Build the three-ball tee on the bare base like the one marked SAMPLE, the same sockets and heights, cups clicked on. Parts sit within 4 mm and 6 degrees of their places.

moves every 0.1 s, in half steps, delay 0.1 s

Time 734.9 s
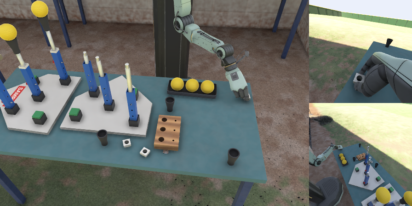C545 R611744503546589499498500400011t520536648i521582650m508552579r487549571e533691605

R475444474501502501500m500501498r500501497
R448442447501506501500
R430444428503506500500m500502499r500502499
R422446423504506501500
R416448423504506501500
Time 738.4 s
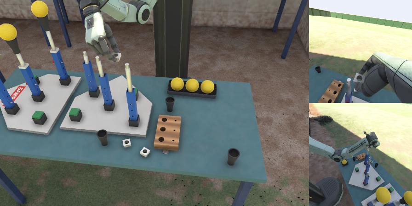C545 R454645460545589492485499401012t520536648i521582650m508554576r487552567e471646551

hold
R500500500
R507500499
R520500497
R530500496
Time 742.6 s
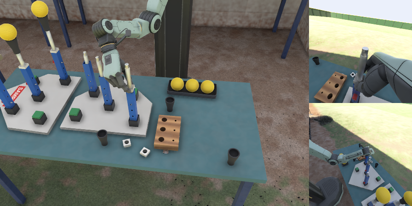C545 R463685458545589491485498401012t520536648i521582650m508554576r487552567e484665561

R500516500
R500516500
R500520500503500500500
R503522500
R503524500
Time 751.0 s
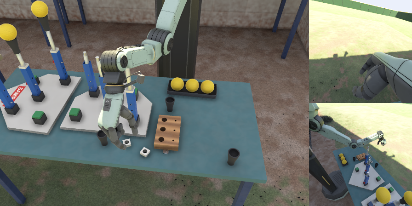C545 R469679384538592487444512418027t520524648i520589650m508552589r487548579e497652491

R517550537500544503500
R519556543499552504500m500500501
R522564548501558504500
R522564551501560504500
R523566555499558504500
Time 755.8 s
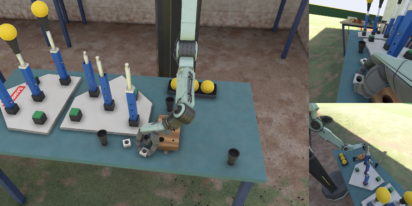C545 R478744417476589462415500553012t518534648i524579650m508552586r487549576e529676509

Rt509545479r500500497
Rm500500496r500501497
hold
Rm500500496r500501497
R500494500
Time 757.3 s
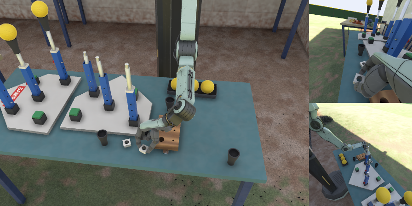C545 R478738417476589462415500553013t520535648i521580650m508554576r487551567e529676510

R500450500e500460503
R501454501e500460503
R500458500e500460500
R500462500e500460500
R500460500e500460500
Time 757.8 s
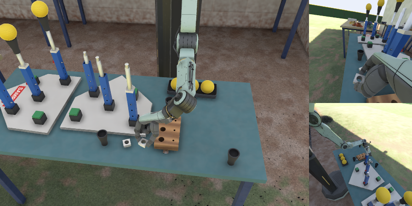C545 R478726417476589462415500553013t520535648i521580650m508554576r487551567e529665510

R500462500e500460500
R500470500e499460499
R500486500e500472497
hold
hold
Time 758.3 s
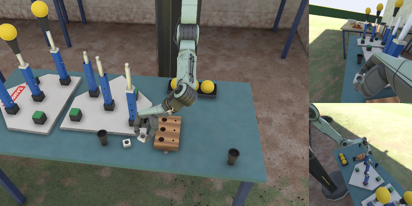C545 R478718417476589462415500553013t520535648i521580650m508554576r487551567e529655510

hold
hold
R479474507500498497500
R456448512503498494500
R435426519506496494500
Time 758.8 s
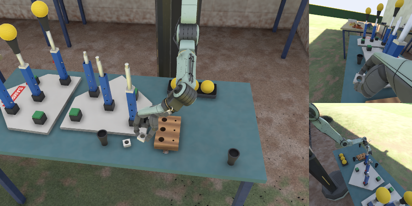C545 R477716417477589462415500553013t520535648i521580650m508554576r487551567e528656511

R425414523507494493500
R419408526507494493500
R416408529504492493500
R415412533503490494500
R416416540504490496500
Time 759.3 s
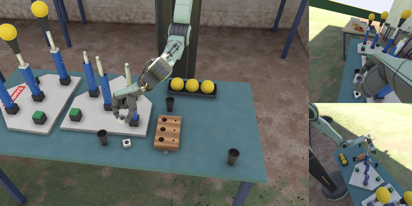C545 R457693424485593465412504548013t520535648i521580650m508554576r487551567e519656513

R420420553501490499500
R426426567496488501500
R438436586494486506500
R452444600491488508500
R465446607491488508500
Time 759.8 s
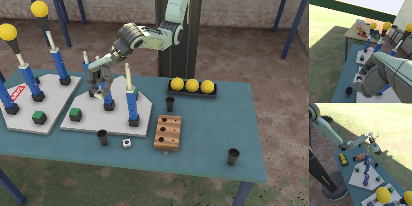C545 R436672440490592463407505537013t520535648i521580650m508554576r487551567e509658521

R475446611493488507500
R485446610496490504500
R492446612497492503500
R500454612499492501500
R507464613500492500500
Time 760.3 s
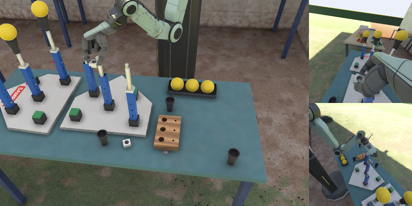C545 R430656471489589456404502527013t520535648i521580650m508554576r487551567e510665538

R510480602500494500500
R512496584500494500500
R508516548
R504530518
R501524501
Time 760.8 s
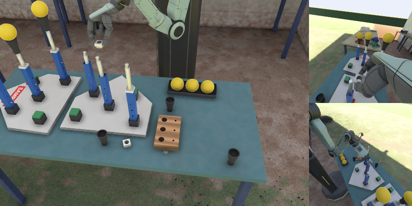C545 R432652495491588454402501521013t520535648i521580650m508554576r487551567e514668550

hold
R500500500501500499500
hold
hold
R496500487501498501500
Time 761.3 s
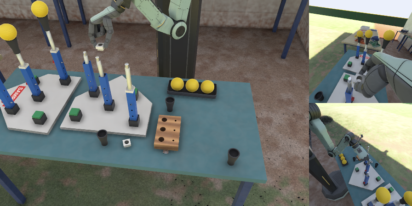C545 R432655495492589455402502521013t520535648i521580650m508554576r487551567e516668552

R490500476501496501500
R488502470501494501500
R488506467501494501500
R488506470501494501500
R490508476
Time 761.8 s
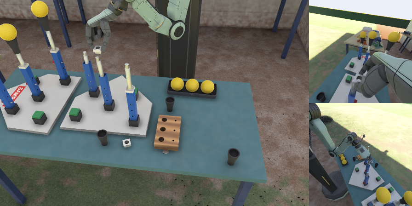C545 R430656489493590456401501517013t520535648i521580650m508554576r487551567e513668549

R496510487499498501500
R499510496
R500512500
R501514501
R503516500
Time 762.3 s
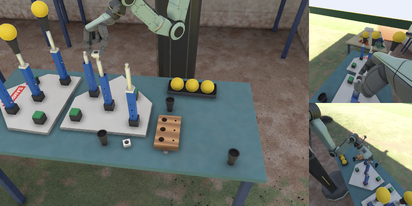C545 R429659486493589456401500515013t520535648i521580650m508554576r487551567e514668549

R503516500
R506512500
R507510499
R507510499
R506514500
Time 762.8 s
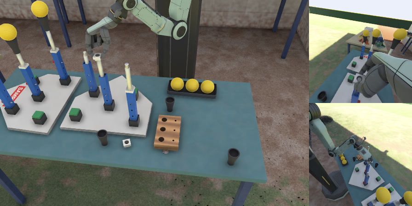C545 R430663486493589456401500515013t520535648i521580650m508554576r487551567e517668551

R503522500
R500530500
R501544501
R501556499t504545478
R500542497
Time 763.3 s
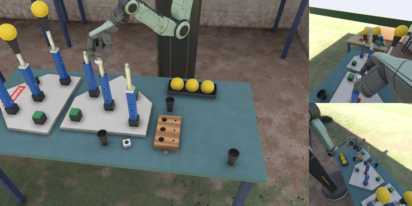C545 R430669486493589456401500515013t521535648i521580650m508554576r487551567e521669553

R500540500
R501538501
R501538501
R500530500
R499518499
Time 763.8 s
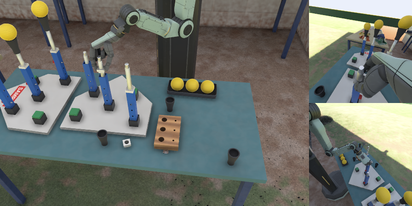C545 R430680486493589456401500515013t520535648i521581650m508554576r487551567e526670557

R500508500
hold
hold
hold
R500502500
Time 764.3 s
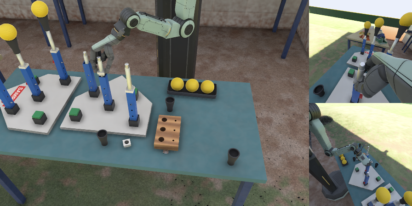C545 R430683486493589456401500515013t520535648i521581650m508554576r487551567e527670558

R500504500
R500506500501498499500
R500508500t507545478
R499510501
R499510501
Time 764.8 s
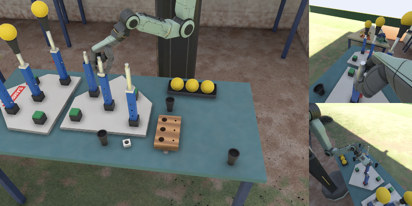C545 R430684486494590456401500514013t520535648i521581650m508554576r487551567e526670558

R500508500
R500512500
R500516500
R500516500
R500520500
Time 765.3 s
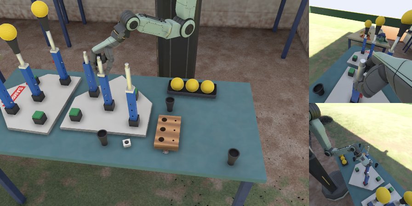C545 R430686486494589456401500514013t522535648i521581650m508554576r487551567e527670559

R501522499
R501524499
R500528500
R500528500
R501528499
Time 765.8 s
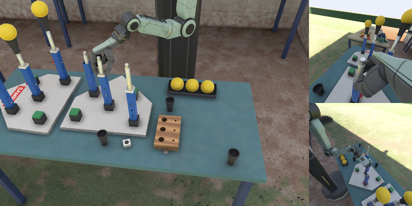C545 R430687486493589455401499514012t523536647i521581650m508554576r487551567e528670559

R500530497
R499532499
R499532499503502497500
hold
R501526499
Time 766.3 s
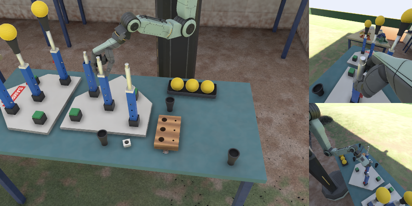C545 R430687486492589455401499514012t523536647i521581650m508554576r487551567e528670559

R500522497
R500518497
R501512499
R501508499
R500504497
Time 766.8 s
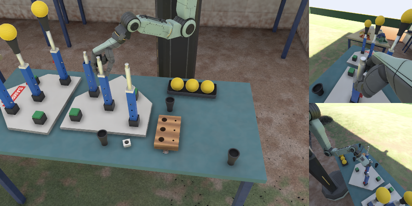C545 R430687486493589456401499514012t522536647i521581650m508554576r487551567e528671559

hold
hold
R500500500500500500500
hold
hold
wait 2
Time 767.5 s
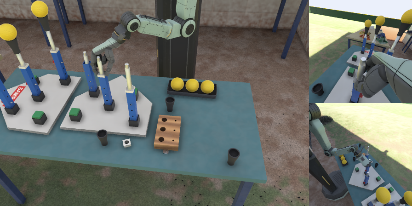C545 R430687486493589456401499514012t522536647i521581650m508554576r487551567e528671559

Rt502526491i504471491
Rt500502500i500497500
Rt500499500i500501500
hold
Ri500501499
Rt500500499i500501500
Rt500497500i500504500
